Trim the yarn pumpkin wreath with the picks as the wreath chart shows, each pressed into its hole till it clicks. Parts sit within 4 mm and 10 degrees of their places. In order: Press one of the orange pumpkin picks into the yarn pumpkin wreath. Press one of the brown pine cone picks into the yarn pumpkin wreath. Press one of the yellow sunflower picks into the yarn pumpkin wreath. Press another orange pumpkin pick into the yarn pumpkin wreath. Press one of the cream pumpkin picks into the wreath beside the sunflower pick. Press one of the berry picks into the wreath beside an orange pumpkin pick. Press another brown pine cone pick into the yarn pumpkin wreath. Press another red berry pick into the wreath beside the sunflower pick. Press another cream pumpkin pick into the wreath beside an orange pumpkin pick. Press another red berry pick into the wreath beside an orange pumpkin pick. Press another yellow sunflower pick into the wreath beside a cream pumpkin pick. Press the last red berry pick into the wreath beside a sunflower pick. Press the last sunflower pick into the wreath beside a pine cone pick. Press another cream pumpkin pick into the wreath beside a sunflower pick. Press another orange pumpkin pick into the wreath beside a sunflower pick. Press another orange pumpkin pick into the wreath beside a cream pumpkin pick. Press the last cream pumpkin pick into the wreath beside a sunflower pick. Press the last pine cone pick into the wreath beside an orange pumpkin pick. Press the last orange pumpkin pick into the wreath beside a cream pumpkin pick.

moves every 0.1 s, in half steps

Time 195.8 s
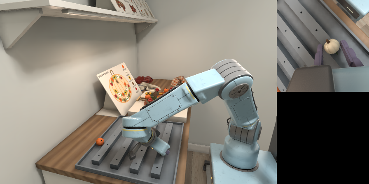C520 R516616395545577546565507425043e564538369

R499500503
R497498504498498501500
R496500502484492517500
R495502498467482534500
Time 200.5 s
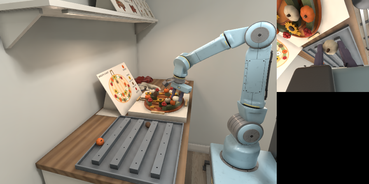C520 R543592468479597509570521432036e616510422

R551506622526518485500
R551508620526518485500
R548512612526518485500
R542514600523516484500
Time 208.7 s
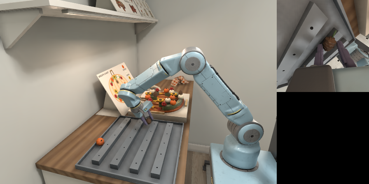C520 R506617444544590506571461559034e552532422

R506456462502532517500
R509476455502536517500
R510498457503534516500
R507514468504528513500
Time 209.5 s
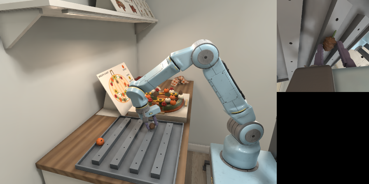C520 R508617433527596497592474528034e562525418

hold
hold
R500502500500500500510
R500502500500500500506
hold
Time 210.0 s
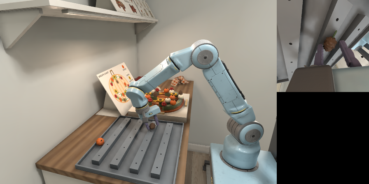C520 R508617433528596497592474528041e561525417

hold
hold
R498498501
R497490499496494500500
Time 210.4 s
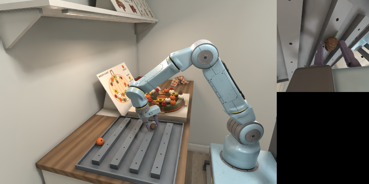C520 R508617433528596497592474528040e561525418

R496480495493482499500
R497478493488468497500
R502486490481452494500
R504494489479442493500
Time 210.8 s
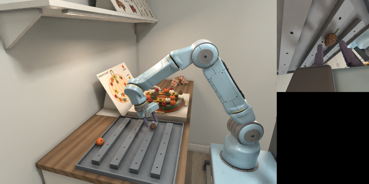C520 R508613431531595495582476551040e562525419

R505496488480440490500
R508496489482442486500
R508498489483442484500
R509498491484440481500
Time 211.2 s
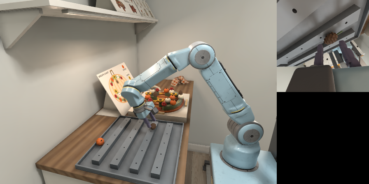C520 R509612429540592497553479582040e559527421

R508498494486440480500
R509498496490442480500
R511498495492442479500
R509496496495440476500
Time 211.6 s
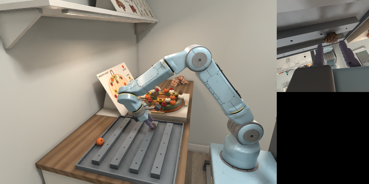C520 R511612428553584513502483599040e555530420

R508496498498440477500
R509498500500440478500
R510498502504442476500
R508498503507442477500
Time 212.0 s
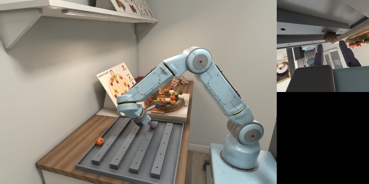C520 R513611428556575535462486591040e554531416

R506498504509440478500
R507498505513440480500
R504500505515440481500
R503498507516442483500
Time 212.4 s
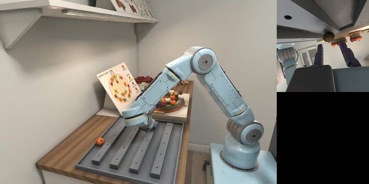C520 R514611429542561567420490559040e556530409

R502498508519442484500
R501500506515454490500
R501500502507478497500
hold
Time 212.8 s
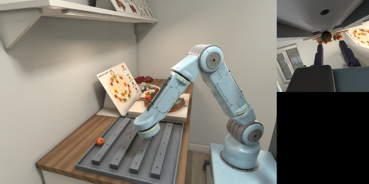C520 R515611430522551583405492530040e559528405

hold
R507510510498502496496
R514520520497502493500
R512526525
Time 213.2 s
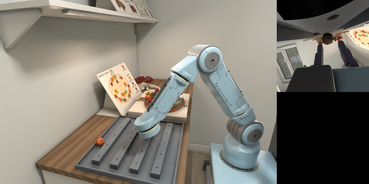C520 R516612431523550583405494530037e558528407

R507526523
R504520518
R501510511
hold
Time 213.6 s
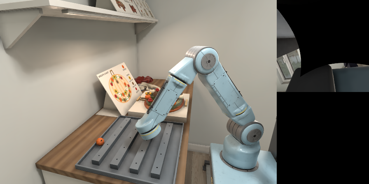C520 R517617436524551583405496530036e556529408

hold
hold
R500500500500502500464
hold
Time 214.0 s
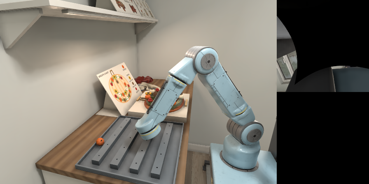C520 R517617436524551583405496531036e556530408

hold
hold
hold
R503476501498502501500
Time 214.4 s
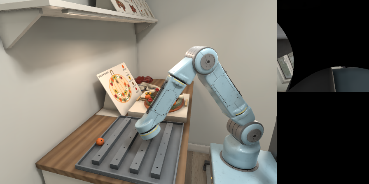C520 R517617436525551583405496531030e556530408

R504450505495506503500
R514434515484514508500
R525430528470526512500
R537432544460534519500
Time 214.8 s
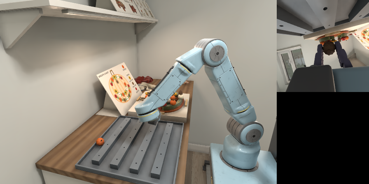C520 R520604439530562572409495542029e568522413

R544442554459536525500
R551456564458538527500
R553466568459538531500
R554476574463538534500
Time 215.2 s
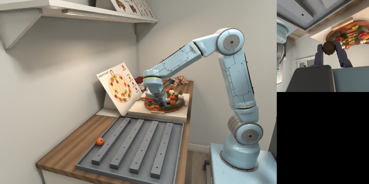C520 R531594453531586540426496567029e587514422

R556482575464538535500
R556490575467538538500
R555494576471538541500
R555500576472538543500
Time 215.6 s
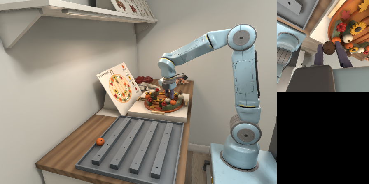C520 R543591470511599509449498586029e602511425

R552508575475536545500
R548514570480536545500
R544520563484536545500
R535528554487532542500
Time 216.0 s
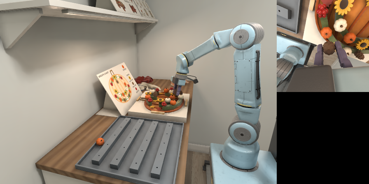C520 R553594486478597494475500597029e607510428

R526532541492528537500
R515536526495520527500
R509534514497512517500
R503522505
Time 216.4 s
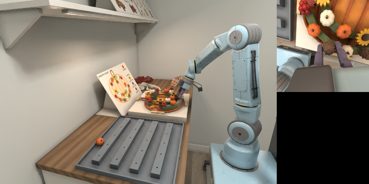C520 R557601492457590495490501600029e606511432

hold
hold
hold
hold
R496502500
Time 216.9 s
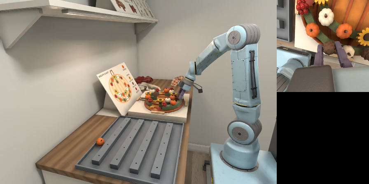C520 R557602492456590495491501600029e606511432

R494504501
R496508500
R499510498
R500510500
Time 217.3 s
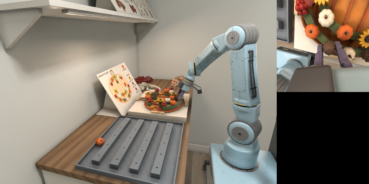C520 R557604492456590495491501600029e605511433

R500512500
hold
hold
hold
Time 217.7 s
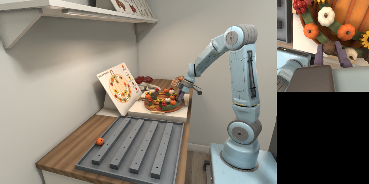C520 R557605492456590495491502600029e604512434

R500512500
R500524500
R498526501
R500520500
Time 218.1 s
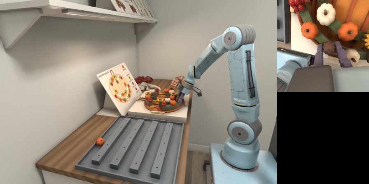C520 R557608492456590494491502600029e603512436

R498522501
hold
hold
R498508501
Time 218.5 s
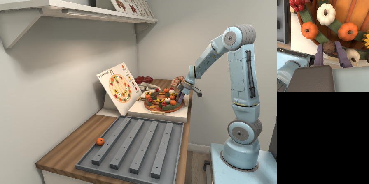C520 R557608492455589495490501600029e603512435

R498496501
R500492500
hold
hold
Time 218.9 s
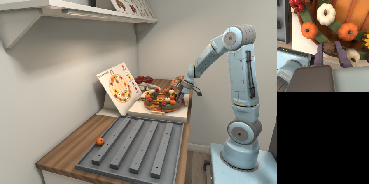C520 R557607492456590494491502600029e604512435

hold
R500498500503500501510
R500498500503500501506
hold
R501500502500500500500
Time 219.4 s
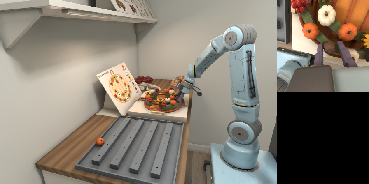C520 R557607492456590495491501600036e604512435

R499488498
R496464497499500498500
R481452485497506493500
R455460466495514485500
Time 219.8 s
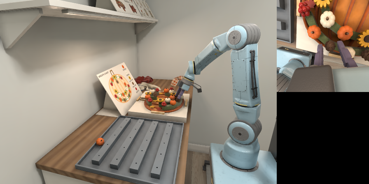C520 R555600491458591494493503600036e606511431

R430470452494520478500
R414476442493522477500
R403482434491522478500
R397488430492522479500
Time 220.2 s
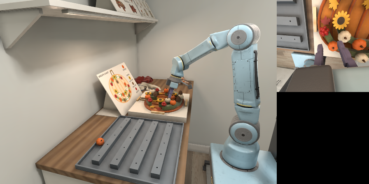C520 R540595480471596495507507600036e603511428

R393490427490522480500
R393494425489522481500
R396498428489522481500
R393498427487522482500
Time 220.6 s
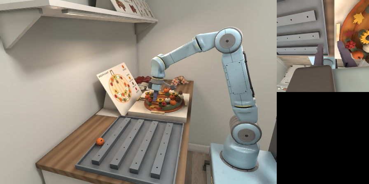C520 R514593462486599491527512596036e588514429

R393500425487522482500
R393504427488522484500
R393508425486522485500
R393510427484522486500
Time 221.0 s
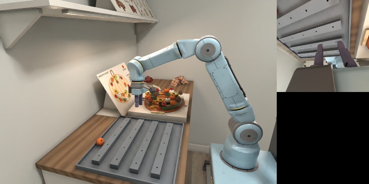C520 R491594445497598483544517588036e567523429

R392512428484524486500
R394514429482524486500
R397518430482524486500
R404524435483522488500
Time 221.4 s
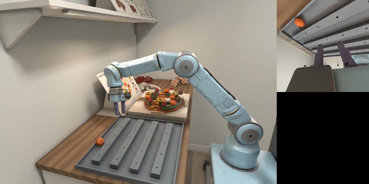C520 R468596429505595470562521576036e545539428

R411526441481522489500
R420530450482522491500
R431536458483522493500
R449540469486518494500
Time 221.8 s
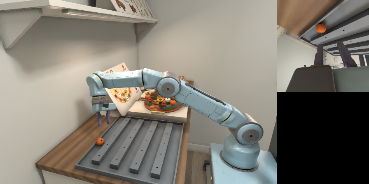C520 R451603417506591458575523562036e528561427

R466544481487514495500
R483530493
R495510498
hold
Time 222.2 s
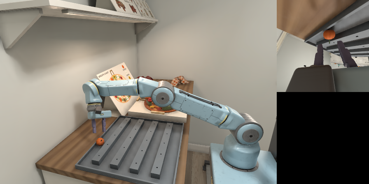C520 R446609415506588452579525556036e524569428

hold
R501500502500502500500
hold
R499508498500498500508
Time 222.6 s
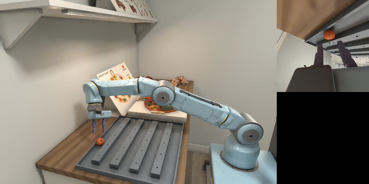C520 R446609415505588452580525555036e524569428

R501528488500492500500
R501544479500490500500
R501544479
R500534487500498500500
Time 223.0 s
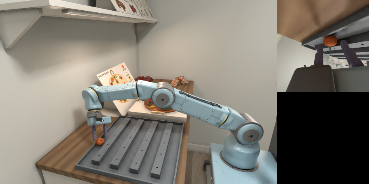C520 R446617411508588453577525559044e523570426

R501520493
R501512497
hold
hold
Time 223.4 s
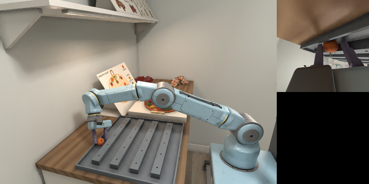C520 R446620410508588453577525559044e523570426

hold
hold
R500500500500500500460
R500500500500500500460
R500500500500500500460
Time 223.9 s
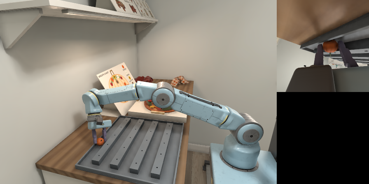C520 R446620410508588453577525559036e523570426

R501500502500500500464
hold
hold
hold
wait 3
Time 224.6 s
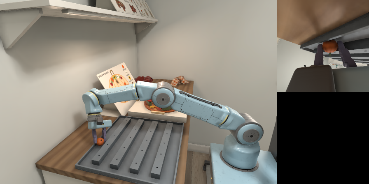C520 R446620411508588453577525559035e523570426

R500472500
R500448500503502501500
R502458499512512507500e524450475
R503482496521522516500e538418455
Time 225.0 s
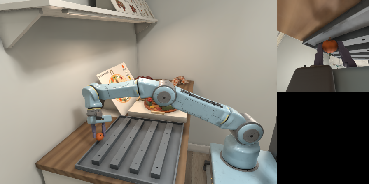C520 R446613411504590456578524557035e525565424

R504488494528528520500
R506490495536534520500
R509494491545540520500
R513494489549542518500
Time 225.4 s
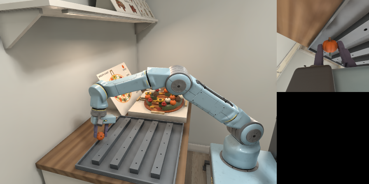C520 R448611409482597482587524543035e537548409

R513498489552542515500
R514498489552544510500
R514500489553544508500
R513502489555544502500
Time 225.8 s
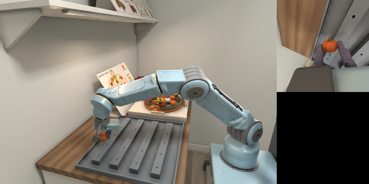C520 R451611407474594521595521524035e544547386

R513502489555544498500
R513506489555546493500
R513508489549544492500
R507516492537532493500
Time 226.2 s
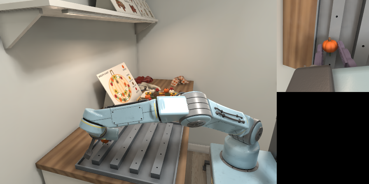C520 R454612405493576565599514495035e539565370

R505520496522518496500
R502514499510508497500
hold
hold
